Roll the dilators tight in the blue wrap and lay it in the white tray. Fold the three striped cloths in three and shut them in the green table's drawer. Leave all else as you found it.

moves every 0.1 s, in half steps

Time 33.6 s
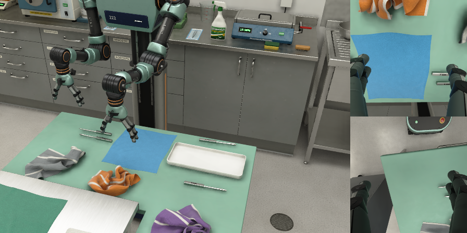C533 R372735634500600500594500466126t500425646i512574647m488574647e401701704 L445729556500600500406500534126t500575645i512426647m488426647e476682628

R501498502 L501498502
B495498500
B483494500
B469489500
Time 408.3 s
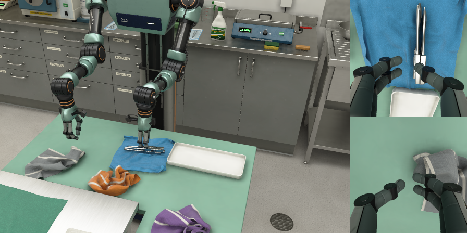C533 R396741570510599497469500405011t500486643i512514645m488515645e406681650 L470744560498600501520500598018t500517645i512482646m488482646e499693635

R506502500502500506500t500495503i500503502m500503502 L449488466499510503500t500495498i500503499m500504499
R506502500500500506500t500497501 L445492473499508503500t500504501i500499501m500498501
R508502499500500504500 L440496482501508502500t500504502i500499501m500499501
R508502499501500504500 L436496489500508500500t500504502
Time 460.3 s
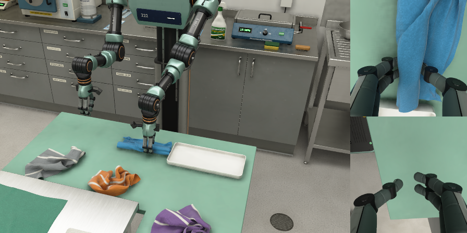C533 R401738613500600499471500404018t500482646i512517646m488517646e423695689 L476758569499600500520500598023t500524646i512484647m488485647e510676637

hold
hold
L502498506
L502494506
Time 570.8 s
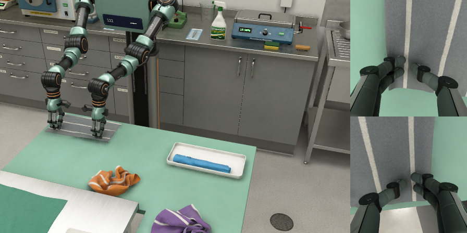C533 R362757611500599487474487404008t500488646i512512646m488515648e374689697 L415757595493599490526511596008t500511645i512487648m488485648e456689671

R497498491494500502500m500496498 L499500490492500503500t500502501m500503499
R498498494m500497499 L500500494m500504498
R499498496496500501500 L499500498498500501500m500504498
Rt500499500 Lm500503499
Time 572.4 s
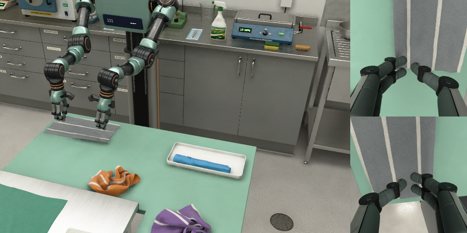C533 R369746612501600493470493405006t500488645i512511647m488511647e378688696 L421744592483598490530515594006t500512645i512489647m488489647e462694672

R512496509 L510492503
hold
hold
hold
hold
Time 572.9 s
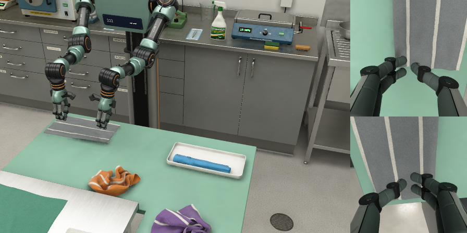C533 R371745613502600494470495405006t500488645i512511647m488511647e379688696 L422743592483598490531515594006t500512645i512489647m488489647e463694672

hold
B499496502
B495484507
B492471513
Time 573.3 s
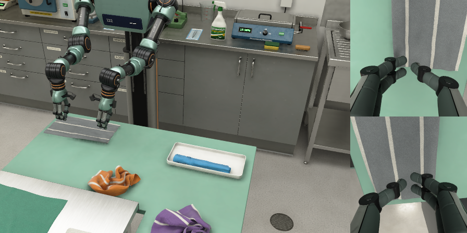C533 R370746613501600494472495404006t500488645i512511647m488511647e377688697 L422744594482598491529514595006t500512645i512489647m488489647e461694673

L494494508500500500500 B490465516
L491494510 B492469514
B496484507
hold
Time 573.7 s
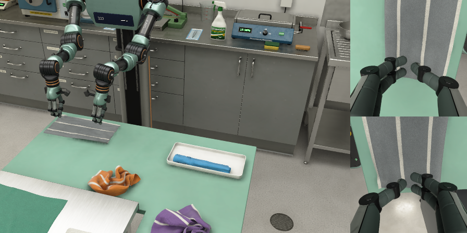C533 R363745619503600494474494403006t500488645i512511647m488511647e369688701 L415742601484598489526515595006t500512645i512489647m488489647e454694681

hold
hold
hold
hold
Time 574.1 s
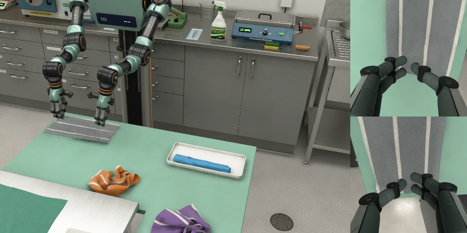C533 R366745617502600494475495403006t500488645i512511647m488511647e370688701 L419743599483598490526514595006t500512645i512489647m488489647e455694680

hold
hold
hold
hold
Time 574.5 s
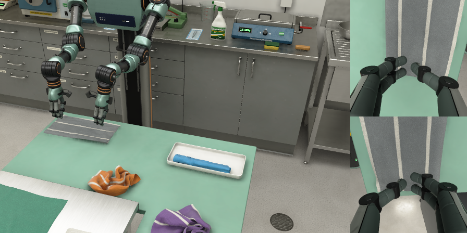C533 R365745617502600494474495403006t500488645i512511647m488511647e370688701 L417743600483598490526514595006t500512645i512489647m488489647e455694680

hold
L503496510499500503500t500507500i500492500m500492500
L506496519499502504500t500513500i500487500m500487500
L514498531499502511500
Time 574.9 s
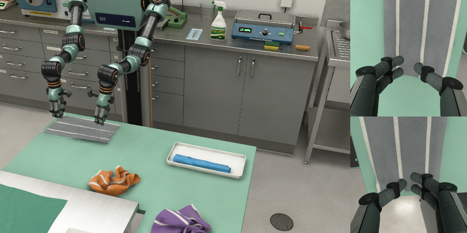C533 R365745617502600494475495403006t500488645i512511647m488511647e370688701 L418743601481598490527515595017t500518645i512484647m488484647e456696682

L521498540496502516500
L527498554496504522500
L530498564494506527500
L532500570490506528500
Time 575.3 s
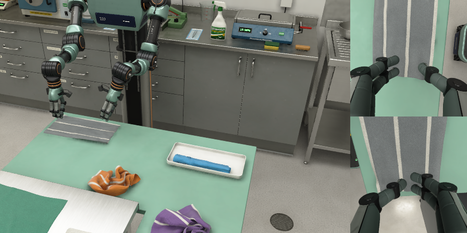C533 R365745617502600494475495403006t500488645i512511647m488511647e370688701 L424743613464592487526524594032t500525645i512476647m488476647e464708693

L528504571485506526500
L521510573478506524500
L513518569472504519500
L506526567470504518500
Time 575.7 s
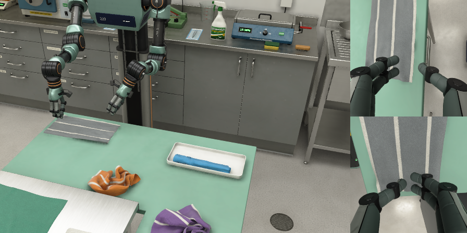C533 R365745617502600494475495403006t500488645i512511647m488511647e370688701 L427745626451583475525541588032t500525645i512476647m488476647e476719714

L502532560469504516500
L502542554469502514500
L502552547470500511500
L501564544471498507500
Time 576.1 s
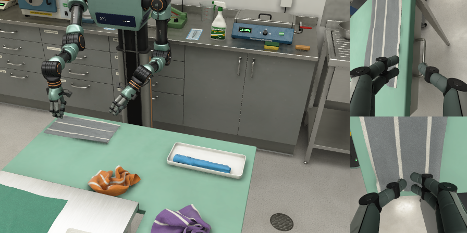C533 R365745617502600494475495403006t500488645i512511647m488511647e370688701 L428755638442569457520564574032t500525645i512476647m488476647e482722737

L499570536472498504500
L498564528476498505500
L500554519482498503500
L500538513488498502500
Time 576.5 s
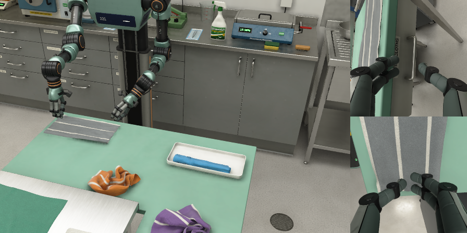C533 R365745617502600494475495403006t500488645i512511647m488511647e370688701 L428768643441560446518575564032t500525645i512476647m488476647e483721750

L500524508492498500500
L499510504
hold
hold
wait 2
